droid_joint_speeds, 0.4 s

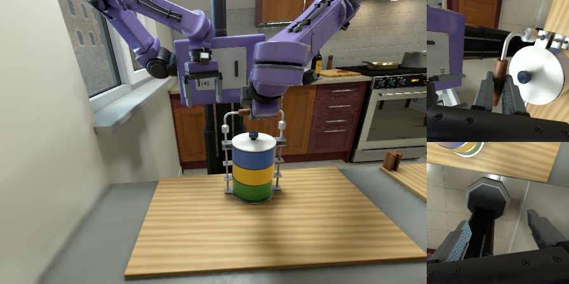R joints 150 27 63 134 115 74 36, 280 -50 263, 0 0 -100, 42 -91 0, 94. L joints 117 14 47 70 41 -142 8, 433 97 265, -80 -7 -60, 60 4 -80, 18. Torso joints 780. Base. Camera 949 37 422, -90 -9 -42, -7 100 -6

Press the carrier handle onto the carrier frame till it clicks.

[0.00, 0.00, 0.00, 0.00, 0.00, 0.00, 0.01, 0.00, 0.00, 0.00, 0.00, 0.00, 0.01, -0.01, 0.00, 0.57, 0.001, 0.000, 0.000, 0.000]
